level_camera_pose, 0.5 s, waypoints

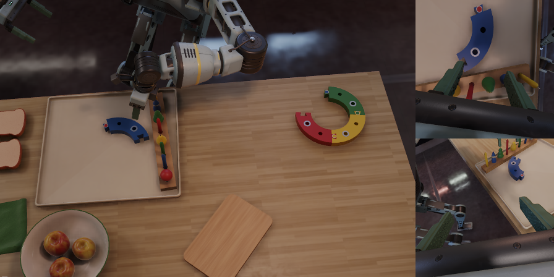R -572 1221 1212, 79 56 -25, -29 -2 -96, 110. L -248 1336 973, -25 97 6, 24 0 97, 68. Base. Camera 1464, -2 84 54, 100 2 0
R357805553579556475471498404110 L438834493475597506524500597068 B500500500

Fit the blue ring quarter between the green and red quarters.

L426849492478597510542500591068
